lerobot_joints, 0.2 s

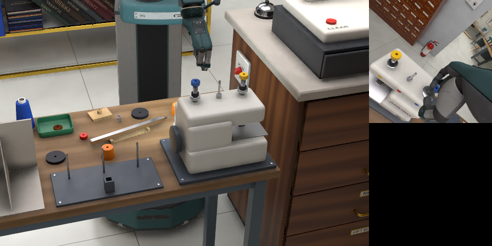R joints -11 29 88 33 0, 663 128 288, -13 -2 -99, 97 18 -13, 13, tips 17 26 106, 18 64 108, 7 44 65. Torso joints 641. Camera 2134 -46 1090, -83 7 -56, 8 100 2
{"j1.pos": -10.6, "j2.pos": 29.4, "j3.pos": 88.4, "j4.pos": 32.6, "j5.pos": -0.1, "grip.pos": 13, "thumb_x.pos": 16.8, "thumb_y.pos": 26.2, "thumb_z.pos": 106.3, "index_x.pos": 17.9, "index_y.pos": 64.3, "index_z.pos": 107.6, "middle_x.pos": 6.6, "middle_y.pos": 43.7, "middle_z.pos": 64.9, "t1.pos": 641.1}

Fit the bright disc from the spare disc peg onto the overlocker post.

{"j1.pos": -13.5, "j2.pos": 35.8, "j3.pos": 79.5, "j4.pos": 36.3, "j5.pos": 0.1, "grip.pos": 11, "thumb_x.pos": 16.7, "thumb_y.pos": 27.6, "thumb_z.pos": 105.2, "index_x.pos": 17.8, "index_y.pos": 61.1, "index_z.pos": 107.0, "middle_x.pos": 6.6, "middle_y.pos": 43.7, "middle_z.pos": 65.3, "t1.pos": 641.1}
